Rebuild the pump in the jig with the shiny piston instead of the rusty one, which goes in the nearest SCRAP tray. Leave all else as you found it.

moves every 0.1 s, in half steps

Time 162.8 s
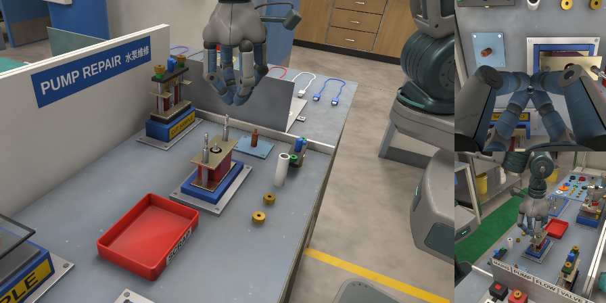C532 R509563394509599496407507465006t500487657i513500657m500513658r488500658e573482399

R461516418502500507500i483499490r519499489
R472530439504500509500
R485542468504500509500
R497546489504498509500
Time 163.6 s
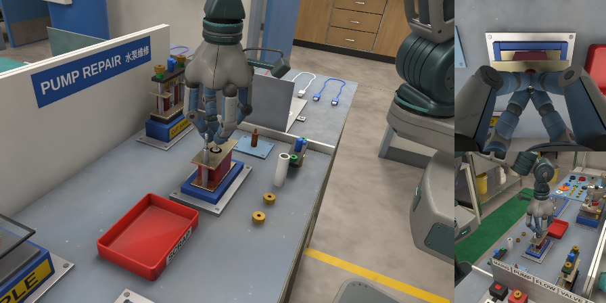C532 R503575381501600500406501465006t500487657i513500657m500513658r488500658e568483392

hold
hold
R500506500
R500514500
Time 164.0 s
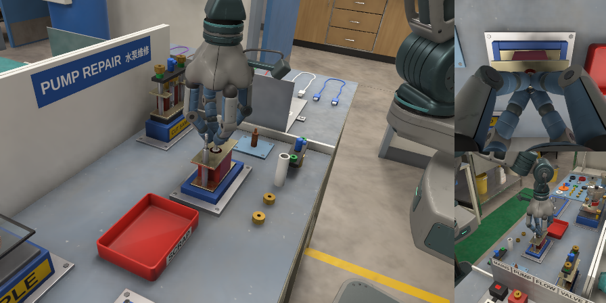C532 R503576381500600500406500465006t500487657i513500657m500513658r488500658e569483392

R502518500
R502518500
R500514500
R500510500
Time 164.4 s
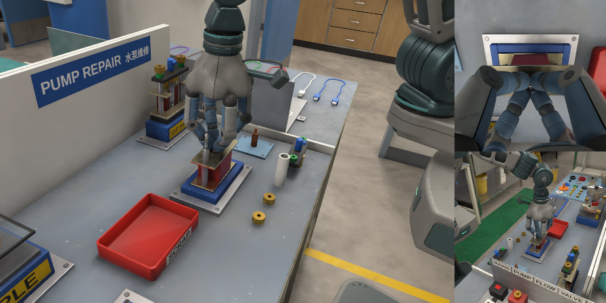C532 R503579381500600500406500465006t500487657i513500657m500513658r488500658e567484392

hold
hold
hold
Rt500506497i491499496m500490495r510499495
Rt500499500i500500501m500501500r499500500
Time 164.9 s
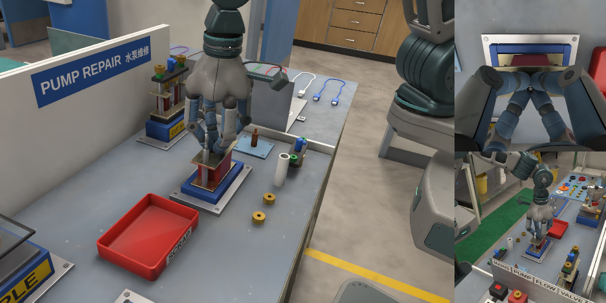C532 R503580381500600500406500465007t500487657i513500657m500513658r487500658e567484392

Rt500498500i502500500m500502500r498500500
Rt500496500i504500499m500504500r496500500
Rt500493499i508500499m500508499r491500499
Rt500494500i508500500m500509499r491500499
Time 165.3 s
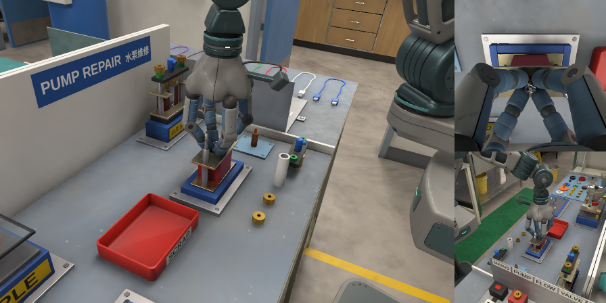C532 R503580381500600500406500465016t500482657i518500657m500517658r483500658e567484392

Ri503500501m500505500r494500500
Rm500501500r499500500
R500496500
R500492500
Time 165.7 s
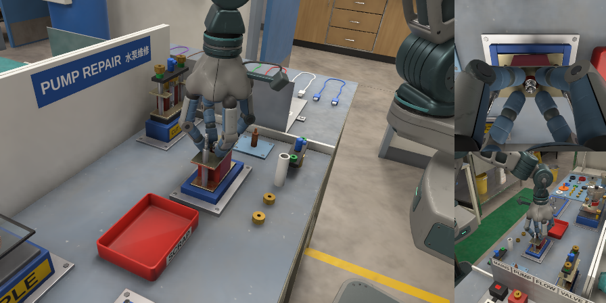C532 R503580381500600500406500465024t500479657i521500658m500522657r478500657e567484392

R500492500
hold
hold
hold
Rt500505500i495500500m500495500r505500500
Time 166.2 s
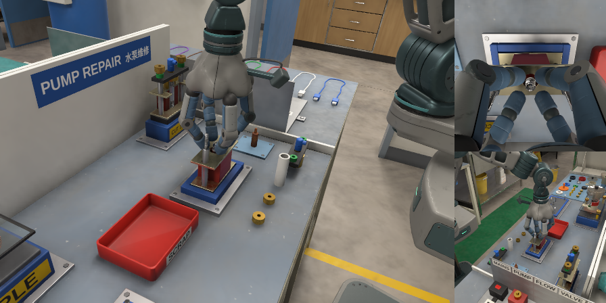C532 R503579381500600500406500465024t500479657i521500658m500522657r478500657e568484392

hold
Rt500505500i495500500m500495500r505500500
Rt500505500i494500500m500495500r505500500
Rt500505500i495500500m500495500r505500500
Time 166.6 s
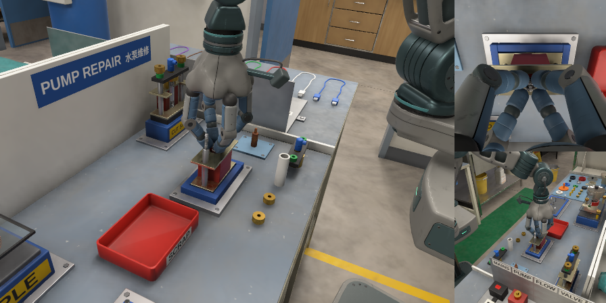C532 R503579381500600500406500465011t500486658i514500658m500515658r485500658e568484392

Rt500505500i494500500m500495500r505500500
Rt500502499i496500498m500497499r503500499
Rt500505497i491500495m500492495r508500495
Rt500508495i487500492m500487492r513500492
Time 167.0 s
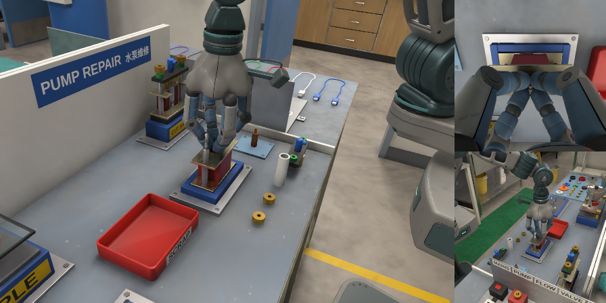C532 R503579381500600500406500465008t500487658i513500658m500514657r486500657e568484392

Rt500509495i486500492m500486492r514500492
Rm500487493r513500493
R500502500
R500504500
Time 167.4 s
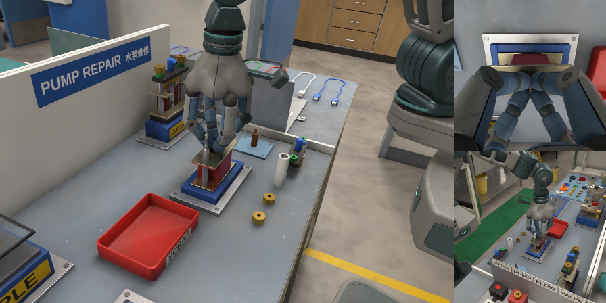C532 R503579381500600500406500465007t500488657i512500658m500514657r486500657e568484392

R500506500
hold
hold
R500502500
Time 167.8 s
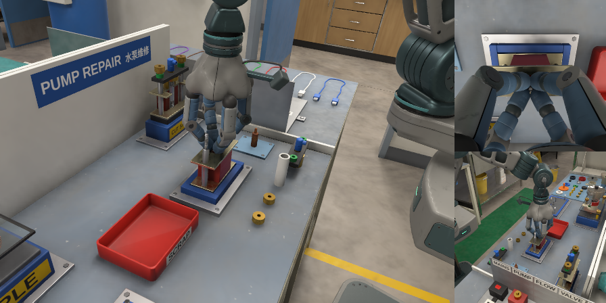C532 R503580381500600500406500465007t500488657i512500658m500514657r486500657e567484392

hold
hold
Rt500504498i493500497m500493497r507500497
Rt500501500i501500500m500501500r501500500
Rt500498500i502500500m500502500r498500500
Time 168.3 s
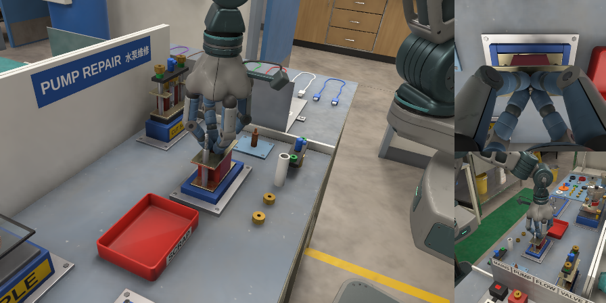C532 R503580381500600500406500465009t500487658i514500658m500515658r486500658e567484392

Rt500496500i504500500m500504500r496500500
R500500500t500491499i509500499m500508499r491500499
Rt500492500m500507500r492500500
Ri505500500m500504500r496500500
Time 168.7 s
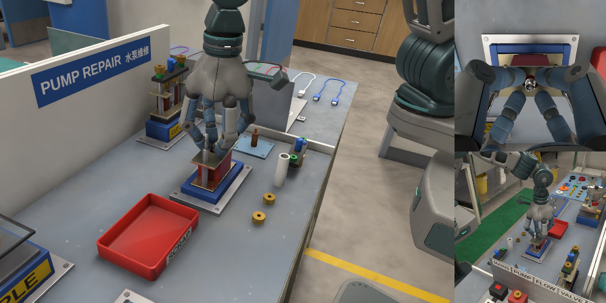C532 R503580381500600500406500465025t500478657i522500657m500522657r478500657e567484392

hold
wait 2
R500490500
R500476500
R501450502
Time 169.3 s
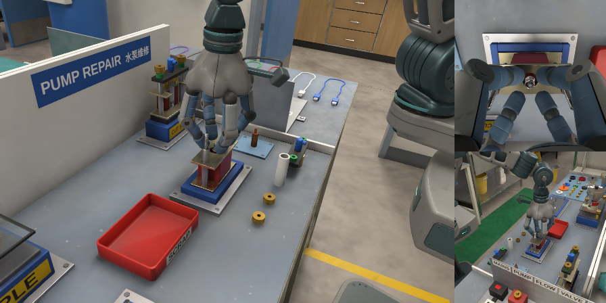C532 R503577381500600500406500465026t500477657i523500658m500522657r478500657e568484392

R503424505
R517424525
R537450559
R552478587
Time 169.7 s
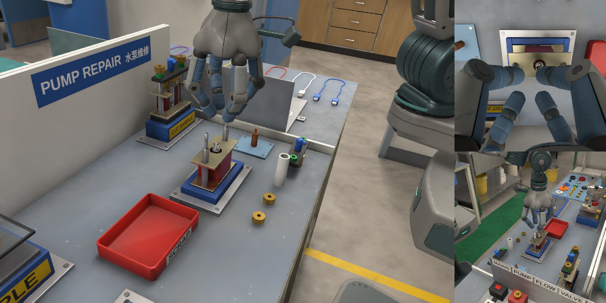C532 R506564386500600500406500465026t500477657i523500658m500522657r478500657e576480395

R558494597
R557508593
R556520590
R548536580
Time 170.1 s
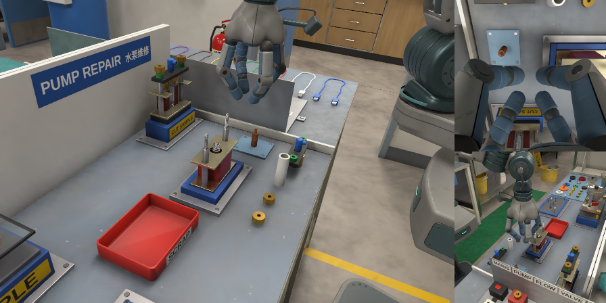C532 R518565406500600500406500465026t500477657i523500658m500522657r478500657e587478404

R538552563
R523560539
R512558519
R506546508
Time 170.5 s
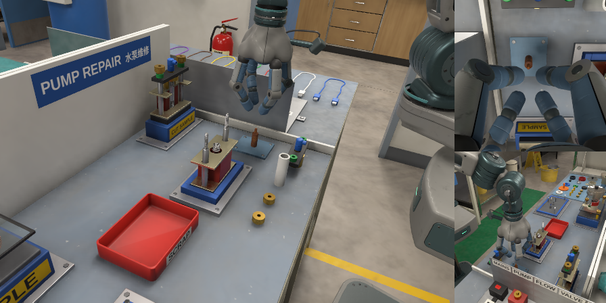C532 R524576416500600500406500465026t500477657i523500658m500522657r478500657e588479408

R501532502
R500518500
hold
hold
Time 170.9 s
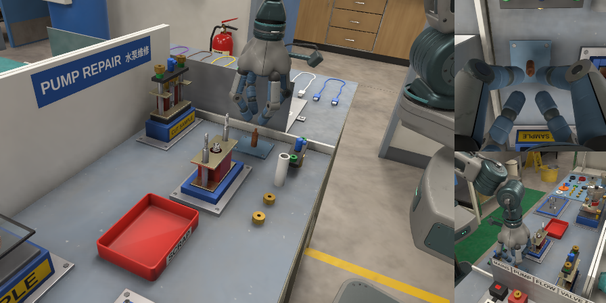C532 R524581416500600500406500465026t500477657i523500658m500522657r478500657e586479408

hold
R500510500t500501499i497500498m500498499r502500499
R500524500t500505498i492500497m500493497r507500497
R500534500t500501499i497500499m500498499r502500499
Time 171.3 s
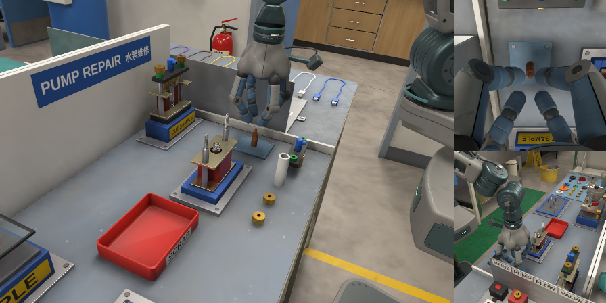C532 R524583416500600500406500465022t500479656i520500656m500520656r480500656e585480408

R500534500t500503499i495500498m500495498r505500498
R502528500t500505498i492500496m500492496r508500496
R500518500t500506498i490500496m500490496r510500496
R500508500i493500497m500493497
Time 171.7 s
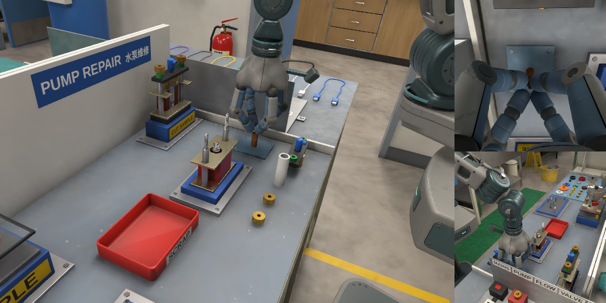C532 R524589416500600500406500465009t500484654i512500653m500512653r488500653e582481409

Rt500495503i507500504m500507504r493500504
Rt500498502i502500502m500502502r497500502
R500500500t500497502i505500503m500505503r495500503
Rt500502501i500500502m500500502r500500502
Rt500503501i499500502r500500502
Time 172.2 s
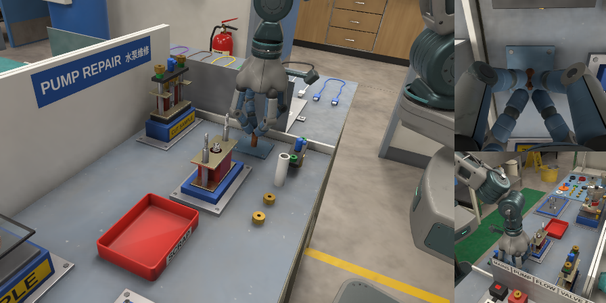C532 R524590416500600500406500465015t500482657i516500656m500516656r484500656e582481409

Rm500498501r502500501
Rt500505500i496500500m500496500r504500500
Rt500505500i495500500m500496500r504500500
Rt500505500i495500500m500496500r504500500
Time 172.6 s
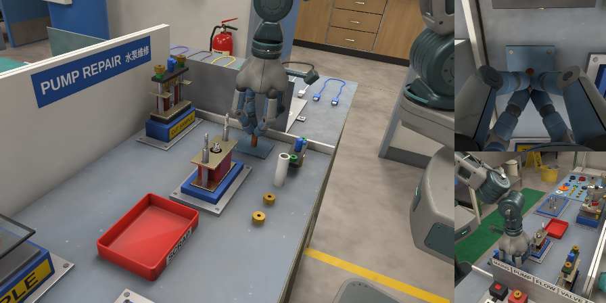C532 R524590416500600500406500465007t500487658i512500657m500513657r487500657e582481409

Rt500505500i495500500m500496500r504500500
Rt500506500i494500500m500495500r505500500
Rt500503498i495500497m500496498r504500498
Rt500508495i487500492m500488493r512500493
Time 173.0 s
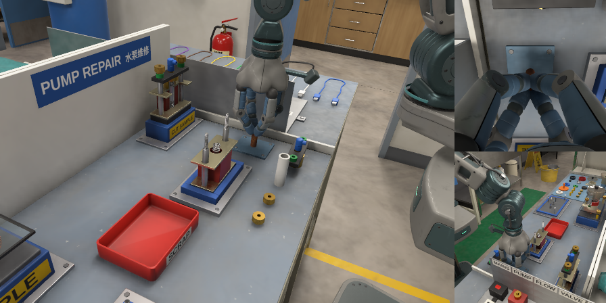C532 R524590416500600500406500465002t500490659i510500659m500512658r488500658e582481409

Rt500513491i479500486m500480487r520500487
Rt500515491i477500485m500478486r522500486
R500498500t500514491
R500484500
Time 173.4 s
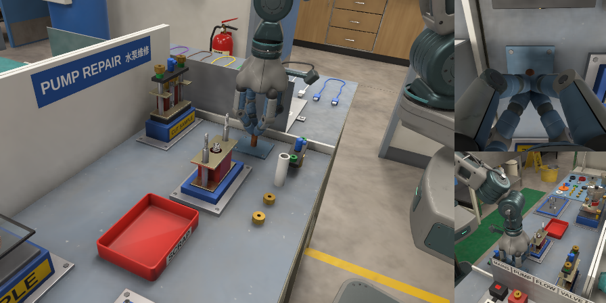C532 R524590416500600500406500465000t500491657i509500657m500510657r490500657e582481409

R500466500
R500440500
R497418497
R490404483
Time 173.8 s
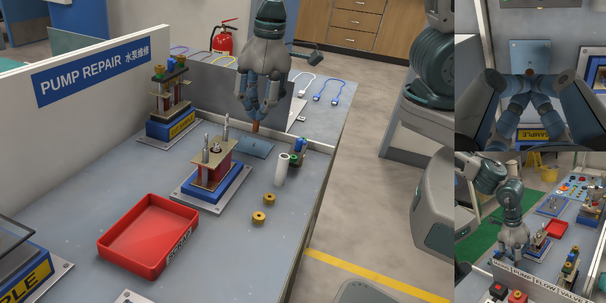C532 R524578416500600500406500465000t500491657i509500657m500510657r490500657e587479408

R480404466
R468418447e498498483
R458434430
R450452418
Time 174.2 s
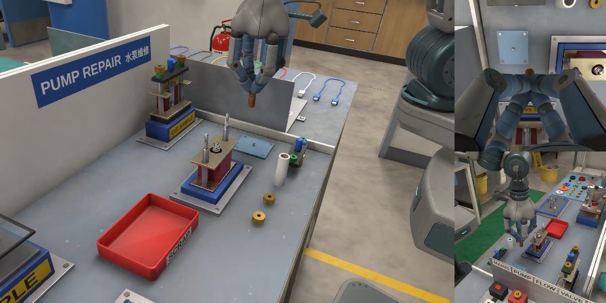C532 R518560406500600500406500465000t500491657i509500657m500510657r490500657e588478404

R444466410
R443480407
R445488408
R445494408
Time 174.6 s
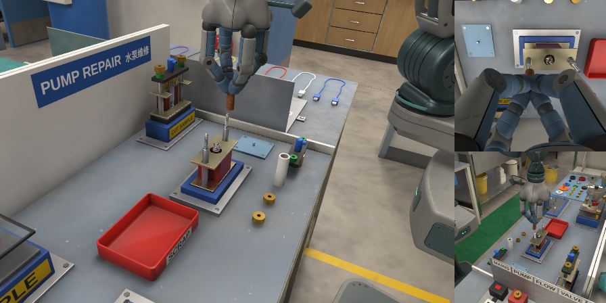C532 R506555386500600500406500465000t500491657i509500657m500510657r490500657e577480395

R443500407t500513493m500478486r522500486
R443506407
R445512406
R447522408
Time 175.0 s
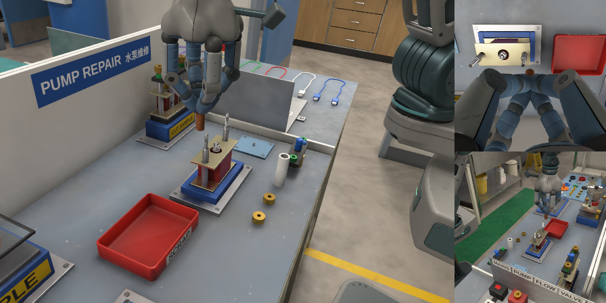C532 R495556366501600500406501465000t500491657i509500657m500510657r490500657e564484384

R446532412
R450546420
R456558427
R468568447
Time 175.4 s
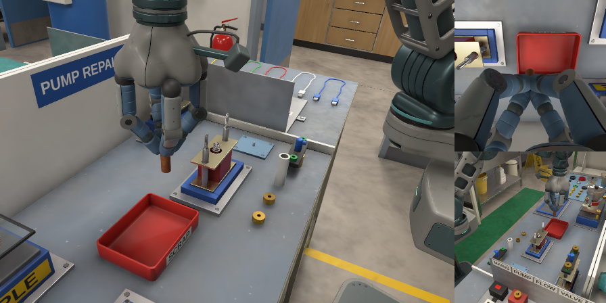C532 R484565349501600500406501465000t500491657i509500657m500510657r490500657e551492372

R478570464
R488562481
R494550492
R499536498
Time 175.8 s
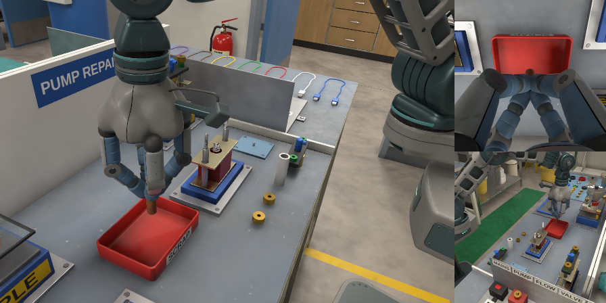C532 R481578343500600500406500465000t500491657i509500657m500510657r490500657e546497367

R500522500
R500510500
hold
hold
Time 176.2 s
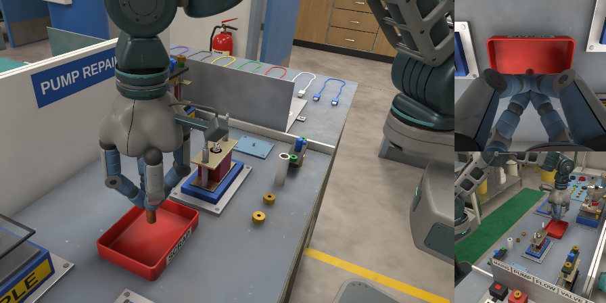C532 R480581343500600500406500465000t500491657i509500657m500510657r490500657e546498367

hold
R500512500
R500524500
R500534500
